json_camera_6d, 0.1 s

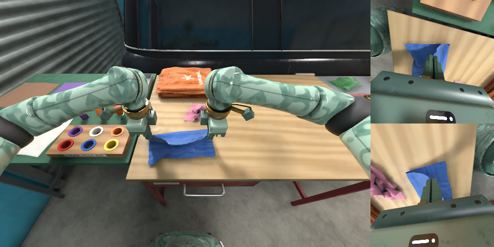R 91 44 452, 0 64 77, 0 77 -64, 2. L -135 43 452, 0 63 77, 0 -77 63, 2. Base. Head 0 49. Camera 1251, 0 -66 -75
{"right": {"position": [0.091, 0.044, 0.452], "rotation": [1.000, 0.003, 0.000, -0.002, 0.771, -0.636], "gripper": 0.002}, "left": {"position": [-0.135, 0.043, 0.452], "rotation": [-1.000, 0.001, 0.002, 0.000, -0.775, 0.632], "gripper": 0.002}, "base": [0.000, 0.000, 0.000], "head": [0.000, 0.850]}

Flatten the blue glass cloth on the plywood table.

{"right": {"position": [0.098, 0.019, 0.443], "rotation": [1.000, 0.002, -0.001, -0.002, 0.769, -0.640], "gripper": 0.000}, "left": {"position": [-0.138, 0.018, 0.443], "rotation": [-1.000, 0.001, 0.001, 0.000, -0.771, 0.636], "gripper": 0.000}, "base": [0.000, 0.000, 0.000], "head": [0.000, 0.848]}
